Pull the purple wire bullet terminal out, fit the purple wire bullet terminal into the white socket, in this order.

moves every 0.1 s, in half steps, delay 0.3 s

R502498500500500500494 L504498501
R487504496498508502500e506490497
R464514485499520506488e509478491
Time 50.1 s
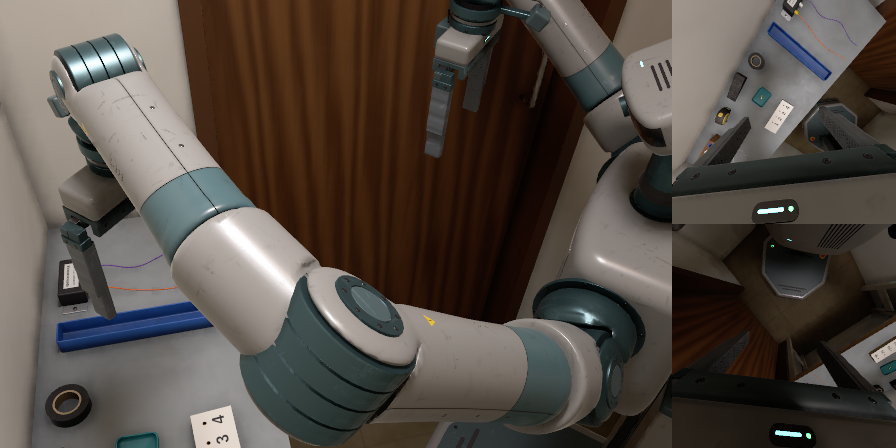C544 R549652461500600500448500415128e576613537 L448652385500600500552500585128e502598320

R424530474496538513500e497478480
R384544463492558519488
R355556459489570522500
R338562461485578524487
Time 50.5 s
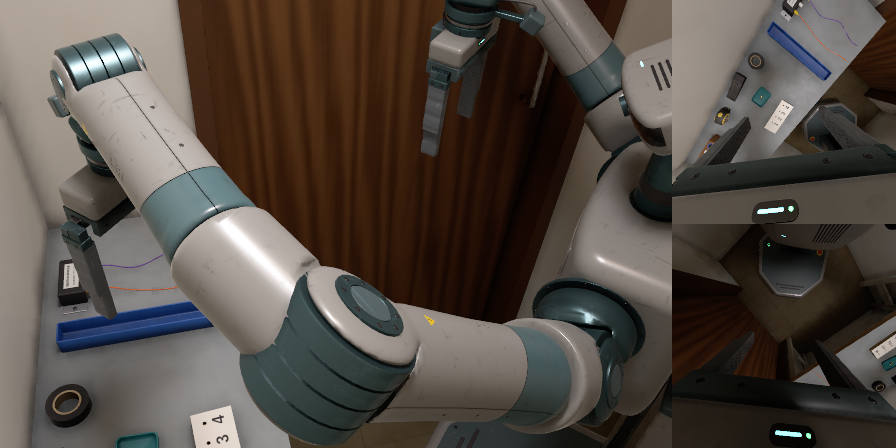C544 R546654460498600499443499418110e577611536 L448652385500600500552500585128e502598320

R332566466483580524500
R329566470479582525488e445528467
R329566476477580525500e445532467
R328564480473580524488e445538469
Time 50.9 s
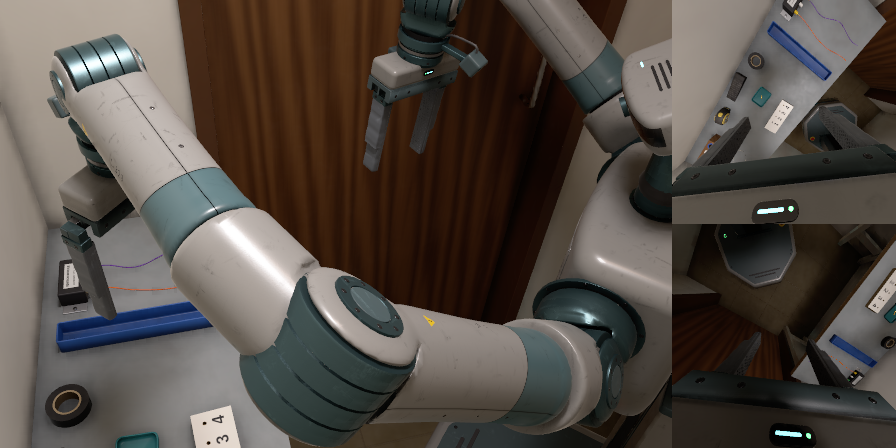C544 R523662454488599497418488444085e572611531 L448652385500600500552500585128e502598320

R329566486471580524500
R327566490467578523487
R328568492465578523500
R328568496462576521490
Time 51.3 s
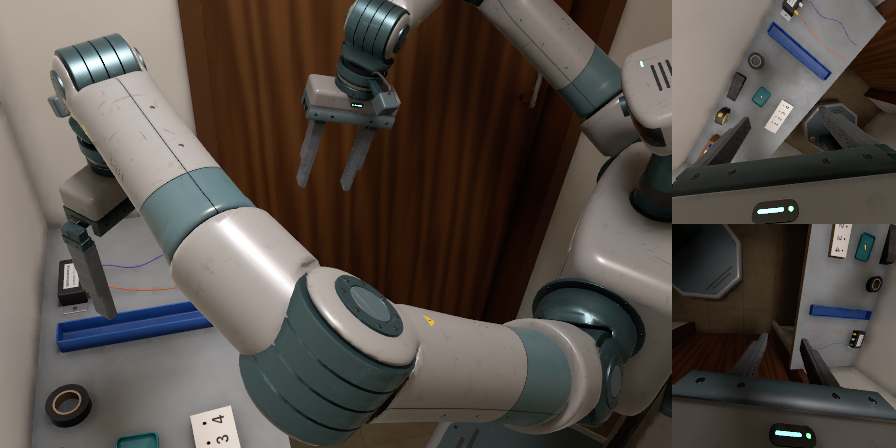C544 R496673450474596493405473486061e563615525 L448652385500600500552500585128e502598320

R328568498460576521500
R329570502458574520500
R331570506454572520500
R332572508452572520500
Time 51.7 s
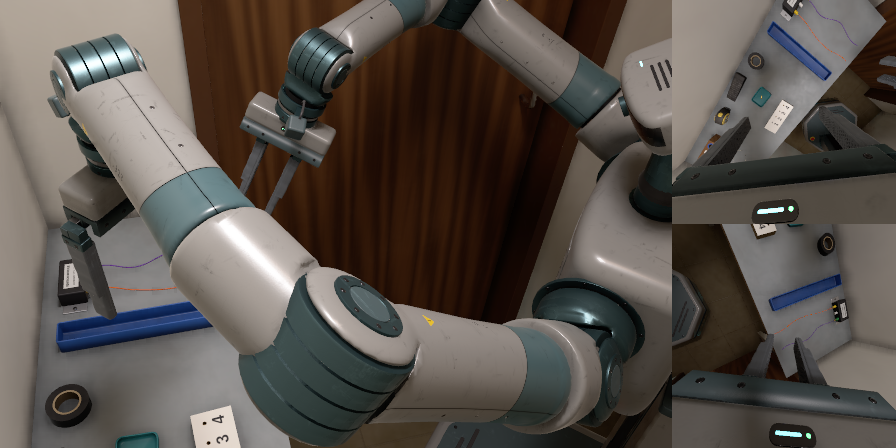C544 R469684449461591490412466532038e554624520 L448652385500600500552500585128e502598320

R334574510450570519500
R336578511448568519500
R348578512450564517500
R366574510451556514500
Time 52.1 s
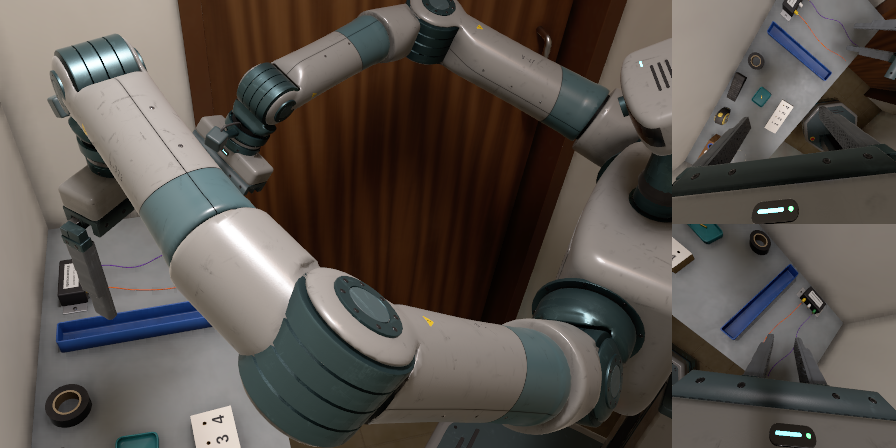C544 R442695450448584487435471570038e544637514 L448652385500600500552500585128e502598320

R394564508459546513500
R424552506469534510500
R454536504479522509500
R476518501
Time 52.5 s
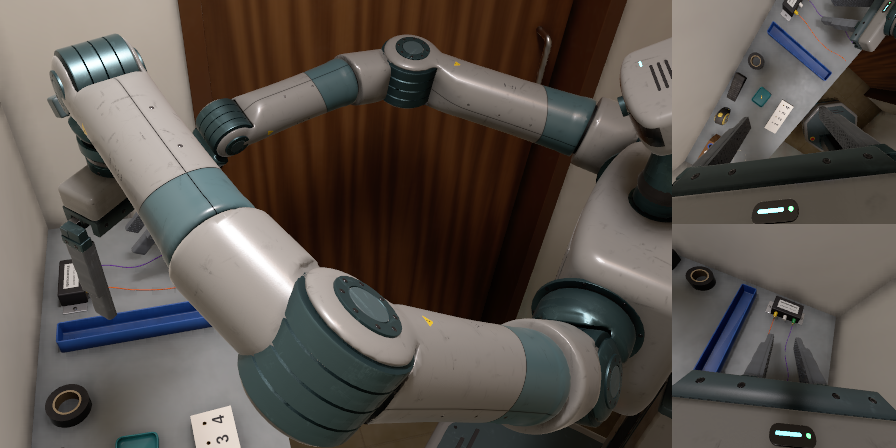C544 R418707451438577484464490593038e536653504 L448652385500600500552500585128e502598320

hold
hold
hold
R504498499
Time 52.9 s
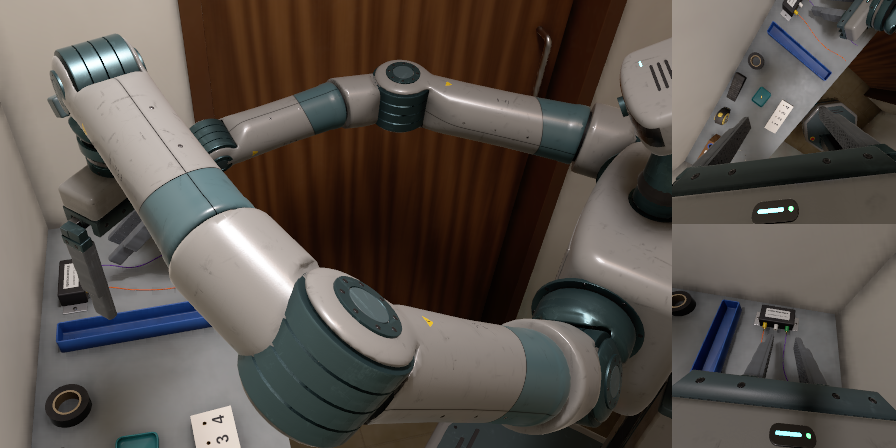C544 R410713452433572484476500597038e533662498 L448652385500600500552500585128e502598320

hold
R502500500500502500477
R498508500
R492518499
R484532500500500502500
R476542499
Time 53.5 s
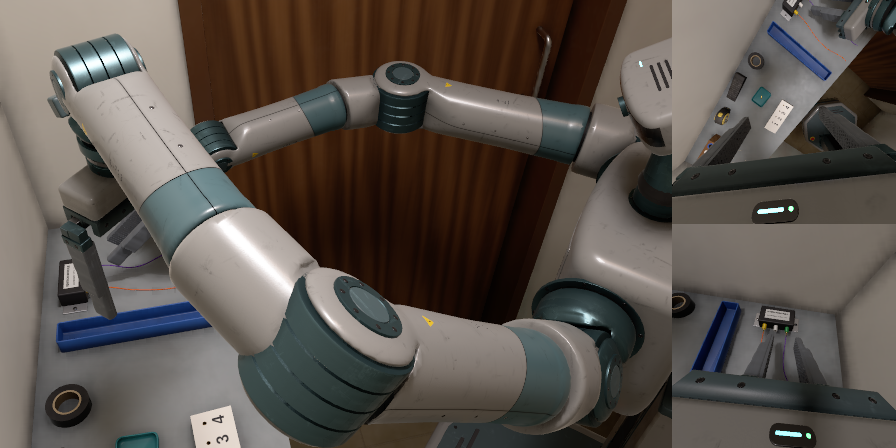C544 R410714452432572484476500597031e533662498 L448652385500600500552500585128e502598320

R474544499498500502500
R475540497498500502500
R482532498
R486520498
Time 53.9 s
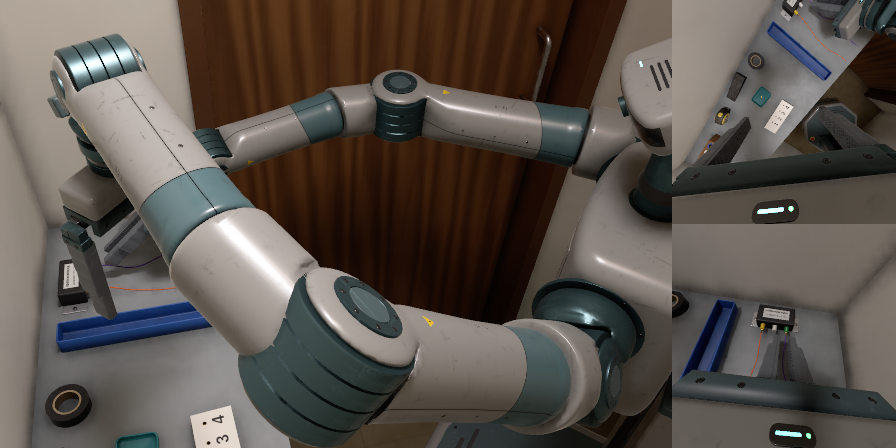C544 R407718452432572484477500597015e532665494 L448652385500600500552500585128e502598320

hold
R498504500500500502500
hold
R504498501
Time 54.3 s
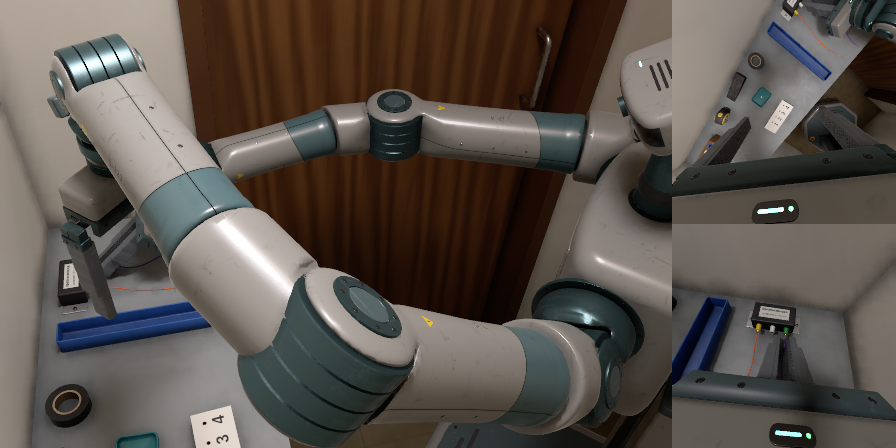C544 R403724451432571483477500597015e531670488 L448652385500600500552500585128e502598320

hold
hold
hold
R504496501500500500485
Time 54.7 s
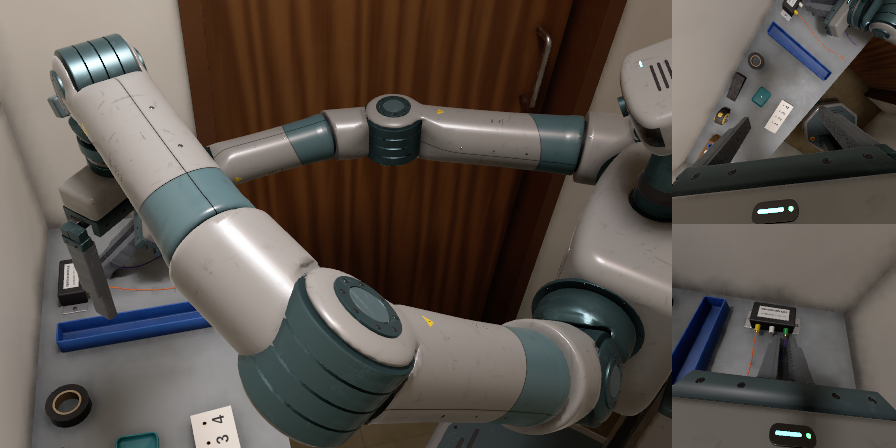C544 R402725451431571483477500597015e530671487 L448652385500600500552500585128e502598320

hold
hold
hold
hold
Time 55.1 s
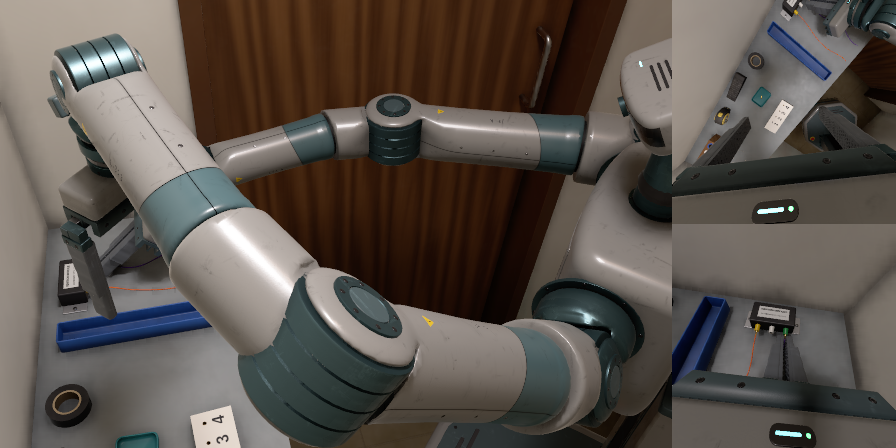C544 R402725451431571483477500597002e530671487 L448652385500600500552500585128e502598320

R506496511500492502500
R506496517500488502500
R510498503500502500500
R514498486500520500500e499496492 L504496501
R511496494500512500500e499504494
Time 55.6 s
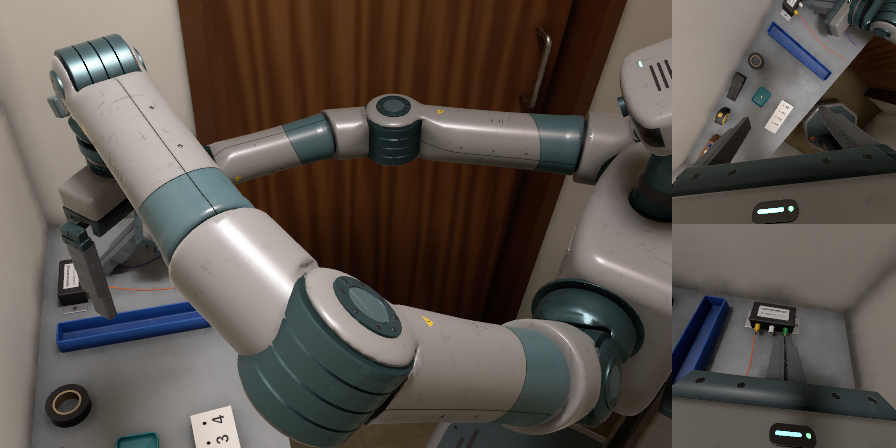C544 R402725451432571482475500597002e530671487 L448652385500600500552500585128e502598320

R508498513500490500500 L504496499
R509498507498490498500
R515496490500510500500 L504496499
R513496494502512500500
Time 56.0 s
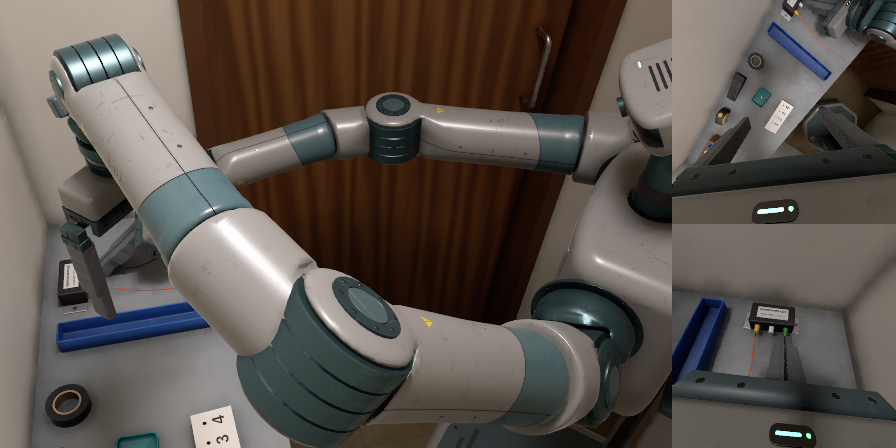C544 R402725451430570486479500598002e530671488 L448652385500600500552500585128e502598320

R508498513502492500500
R509498511500486498500 L504498501
R515498492500504500500
R515496492 L506496501
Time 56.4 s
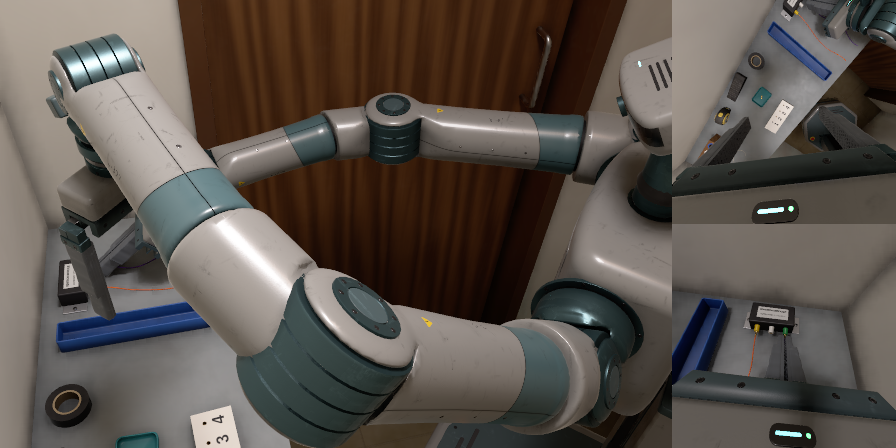C544 R402725451430570486480500598002e531671488 L448652385500600500552500585128e502598320

R511498509502498500500
R510498513498486498500 L504498501
R514498496498500498500
R515496490500514500500
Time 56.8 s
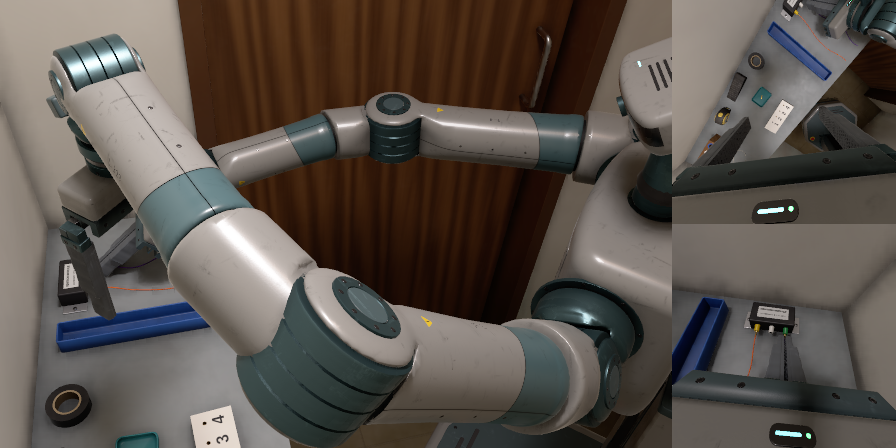C544 R402725451430570486480499598002e531671489 L448652385500600500552500585128e502598320

R513498504502502500500
R510498515500486498500 L504496499
R514498500500496498500
R517496490500512498500
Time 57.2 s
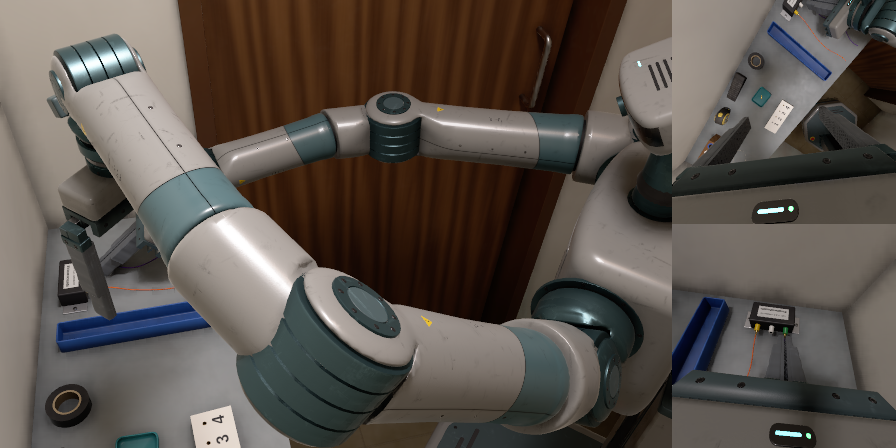C544 R402725451430570486480500598002e531671489 L448652385500600500552500585128e502598320

R514498502502506500500 L506496501
R510498517500488498500
R513498504500492498500
R517498490500510498500 L504496501
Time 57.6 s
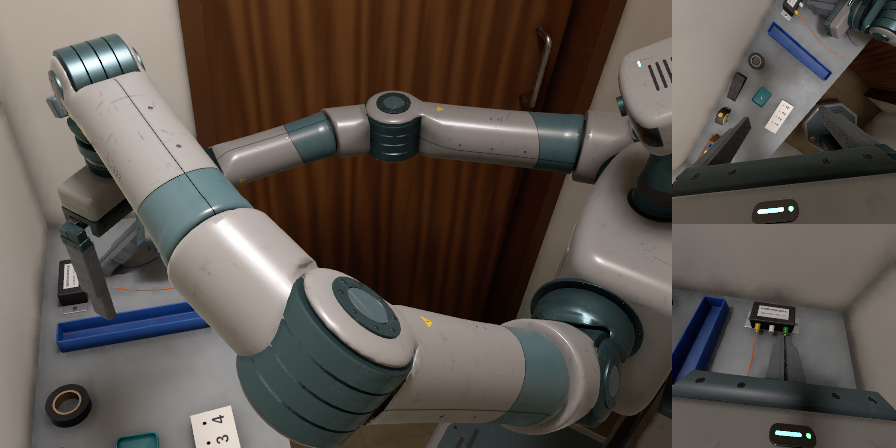C544 R403725451430570486480500598002e531671490 L448652385500600500552500585128e502598320

R514498498502508500500 L504496501
R510498515500490498500
R513498508500490498500
R517498490500510498500
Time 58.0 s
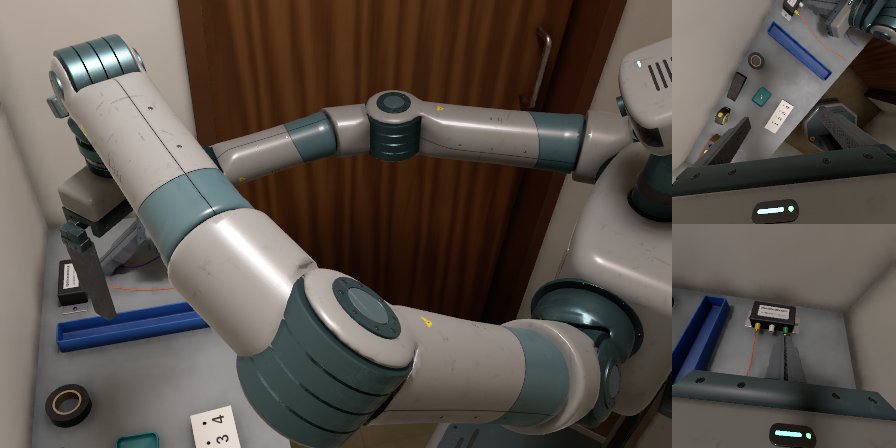C544 R403725451430570485479500598002e531671490 L448652385500600500552500585128e502598320

R516498496502512500500 L506496501
R512498513502492498500
R511498511500486498500
R517498494500504498500e497492494
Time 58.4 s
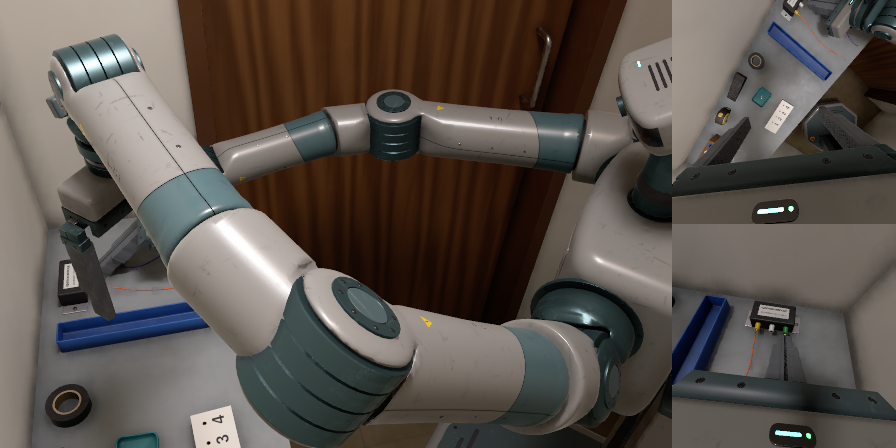C544 R403725451430570485479500598002e531671490 L448652385500600500552500585128e502598320

Re497484490 L504496501
R511498509502498498500
R512498515500486498500
R516498498498500498500
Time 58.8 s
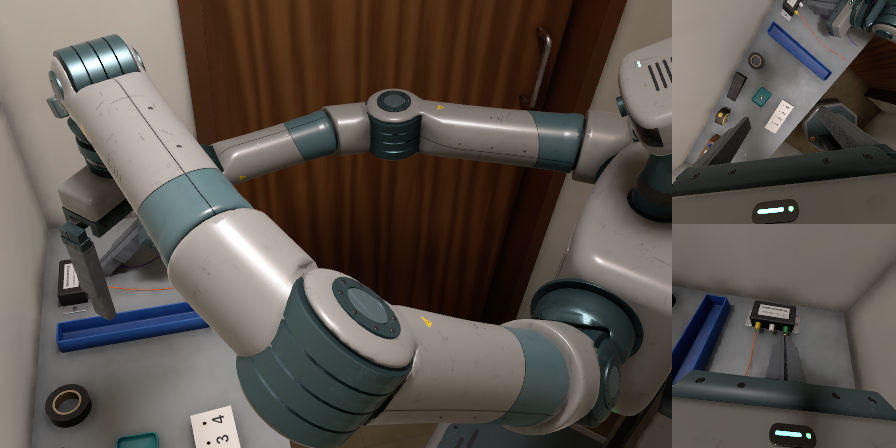C544 R403725451430570484477500597002e531671491 L448652385500600500552500585128e502598320

R519498487500516500500
R517498492502512498500
R514498500500496498500
R515498504
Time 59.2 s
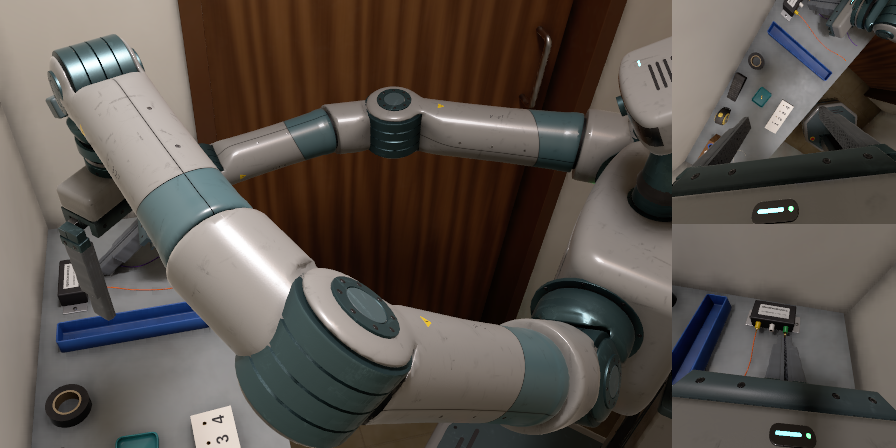C544 R403725452431570483476500597002e531670491 L448652385500600500552500585128e502597320

hold
R513498504
hold
R512498502
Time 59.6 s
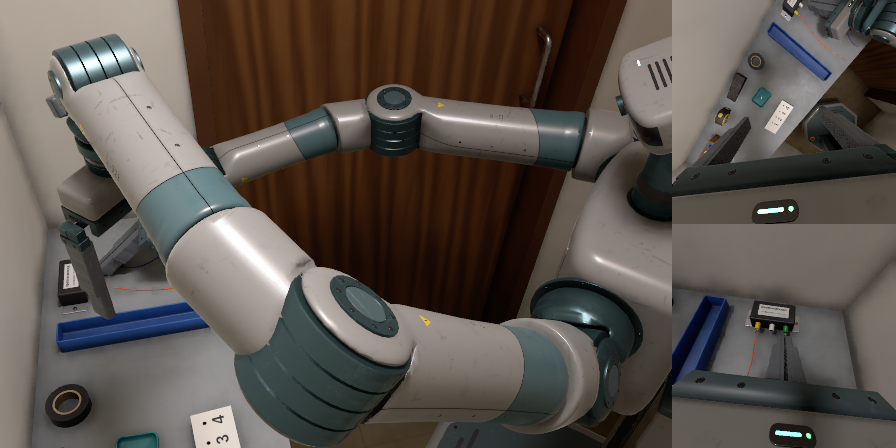C544 R403725451430570484478500597002e531669491 L448652385500600500552500585128e502597320

hold
R511498507502496498500
R510498515502490498500
hold
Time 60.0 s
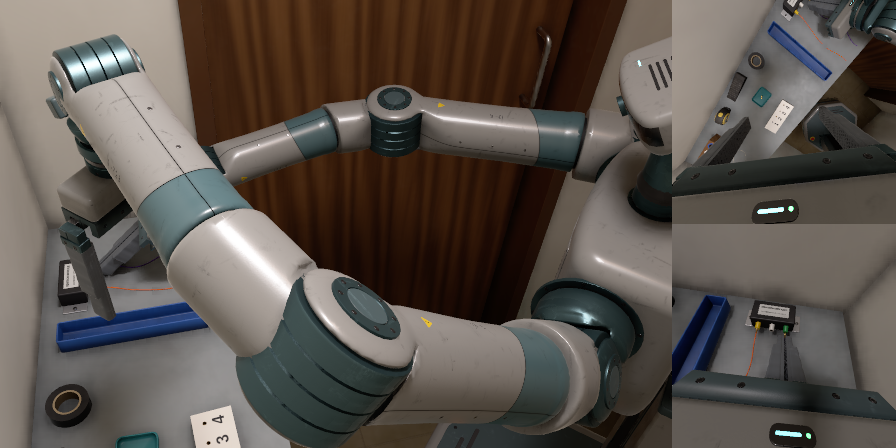C544 R403725451430570483477500597002e531670491 L448652385500600500552500585128e502597320

R514498496500508500500
R517498488500520500500
R512498502502506500500
R510498515500488498500
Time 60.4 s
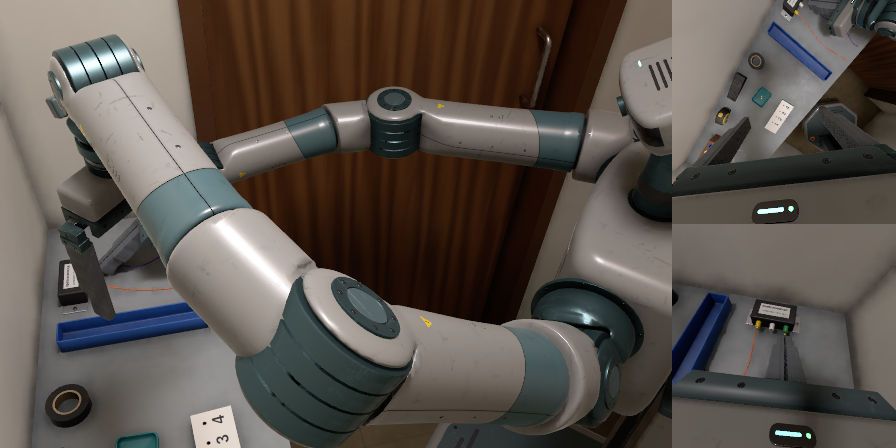C544 R403725452432570480473501596002e531670491 L448652385500600500552500585128e502597320

R515498504500494498500
R519498487500514498500
R517498490502514498500
R514498500502502498500
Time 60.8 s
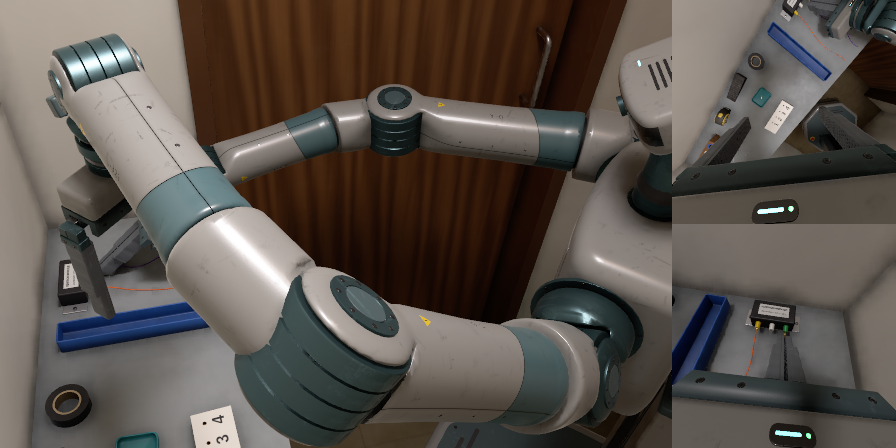C544 R403725452431570482475500597002e531669491 L448652385500600500552500585128e502597320

R511498505500490498500
hold
L504496501
hold
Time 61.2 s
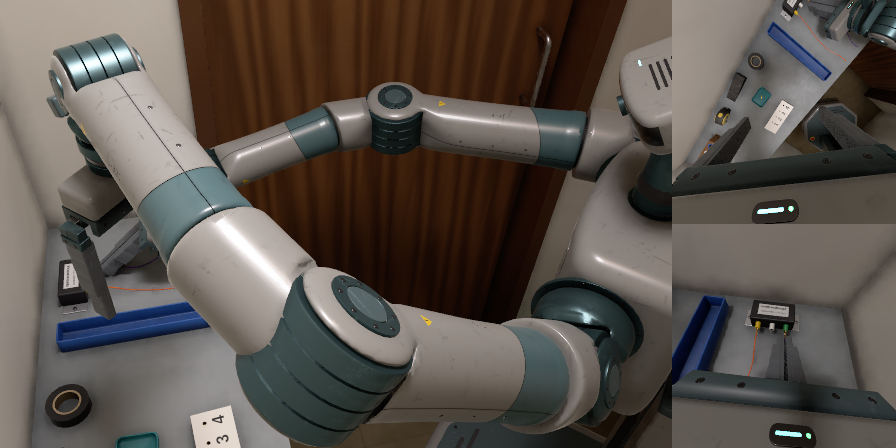C544 R404725452430570486480500598002e531668491 L448652385500600500552500585128e502597320

hold
hold
L504498501
hold
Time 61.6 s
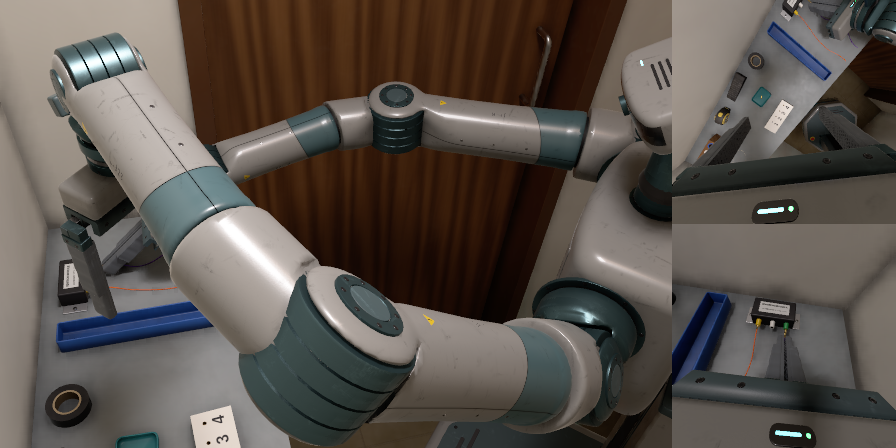C544 R405725452431571484477500597002e532669492 L448651385500600500552500585128e502597320

R508498501 L504498499
R517498504
R524498497e507486519
R524496487e504486512
R521494473
R517496463
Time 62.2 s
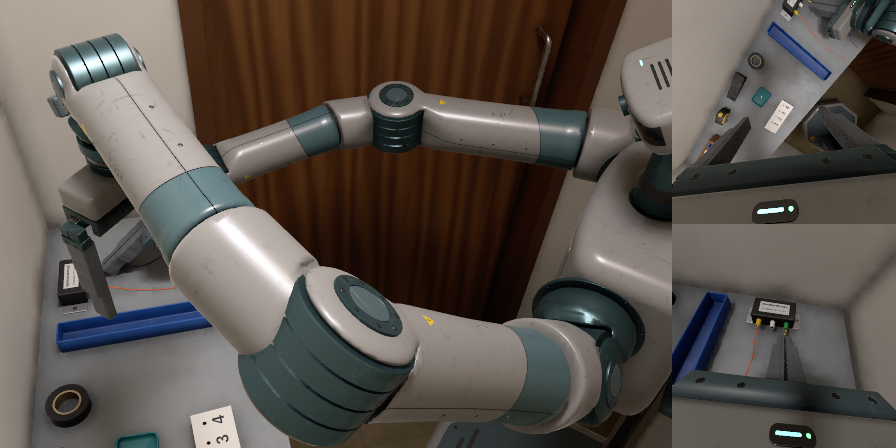C544 R405725452431571484477500597002e532669493 L448652385500600500552500585128e502598320

R510496466
R503498477
R498498488
hold
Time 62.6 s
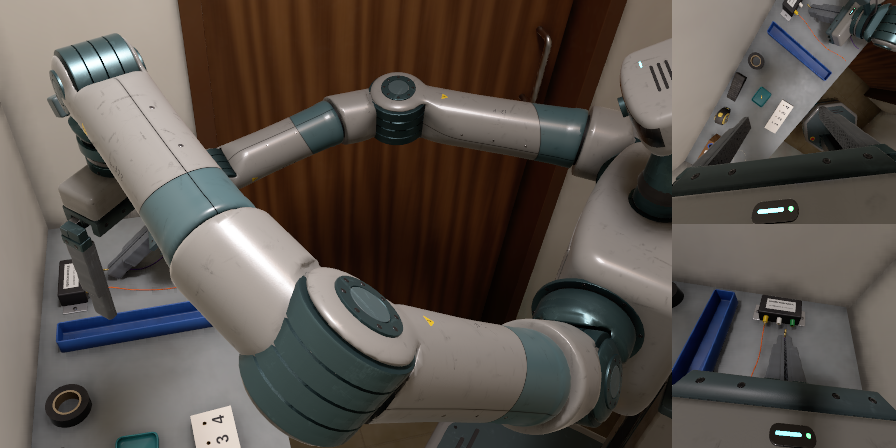C544 R408725449431571484477500597002e532666495 L448652385500600500552500585128e502598320

hold
hold
hold
hold
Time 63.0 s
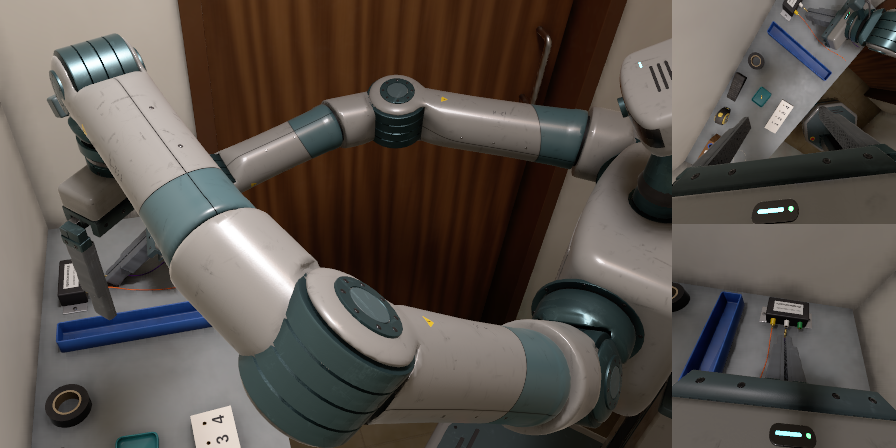C544 R408725446431571484477500597002e532666492 L448652385500600500552500585128e502598320

hold
R506494501
R508494501
hold
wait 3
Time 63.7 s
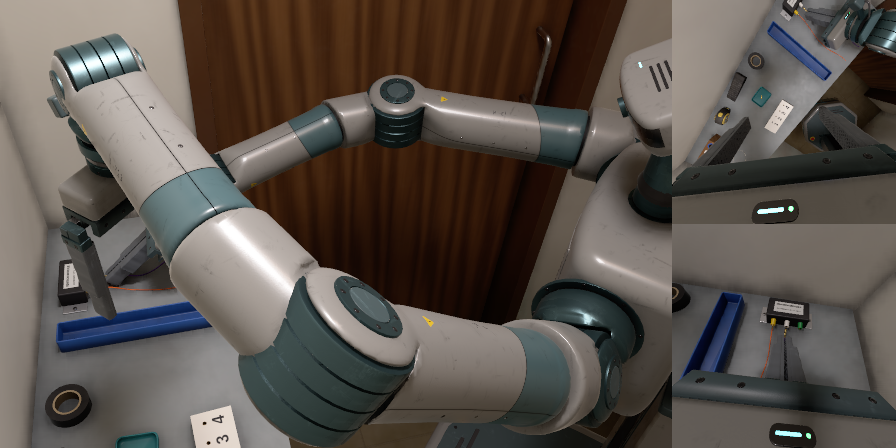C544 R408725446431571484477500597002e532666493 L448652385500600500552500585128e502598320

R498498500
R494500501
R492500499
R492498499
R494496497
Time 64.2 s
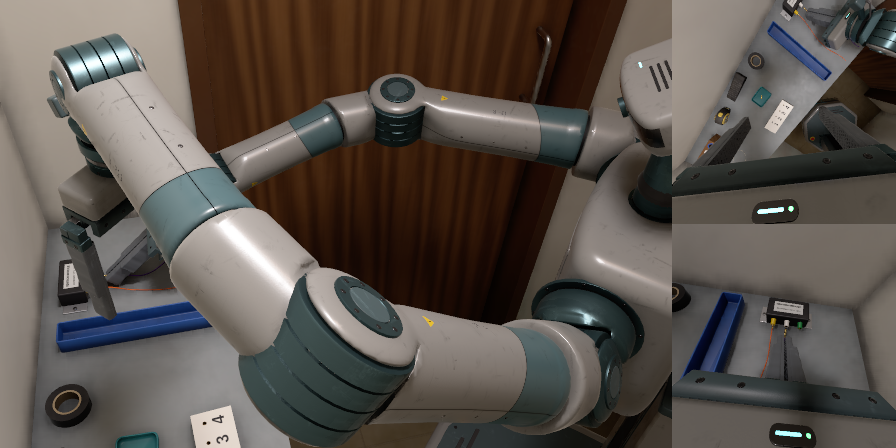C544 R408724446431571484477500597002e532666493 L448652385500600500552500585128e502598320

R494496497
hold
hold
hold
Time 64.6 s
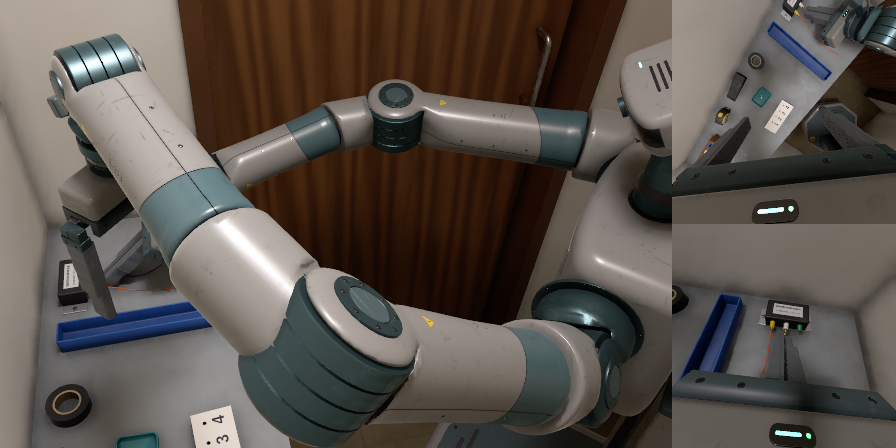C544 R406725446431571484477500597002e531667490 L448652385500600500552500585128e502598320

hold
R498496500
R496496499
R494496497
R490496497
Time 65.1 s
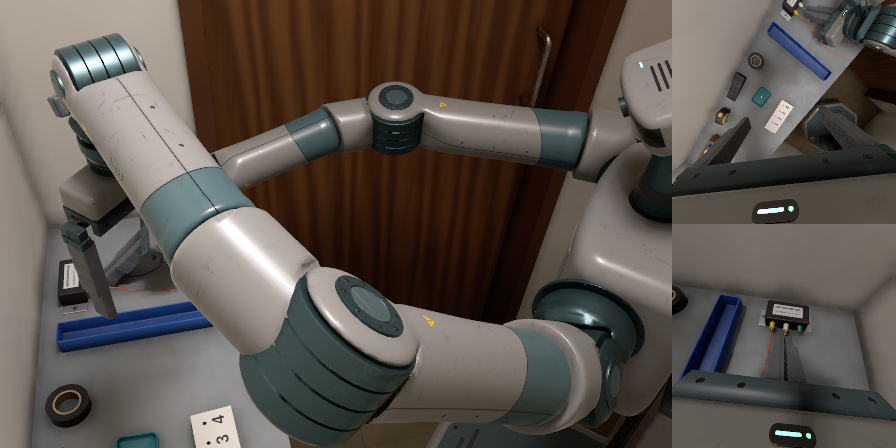C544 R406725446432571484477500597002e531667489 L448652385500600500552500585128e502598320

R489496495
R487496496
R485496496
R483496494
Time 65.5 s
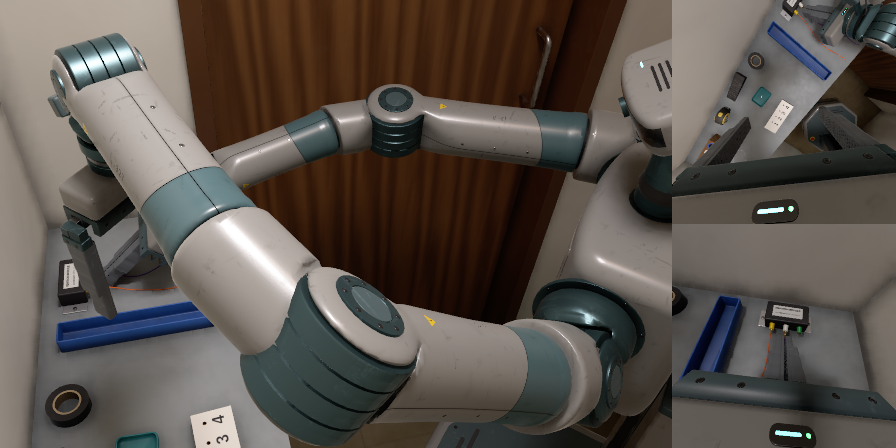C544 R405725445432571484477500597002e530667488 L448651385500600500552500585128e502598320

R483496494
R483496494
hold
hold
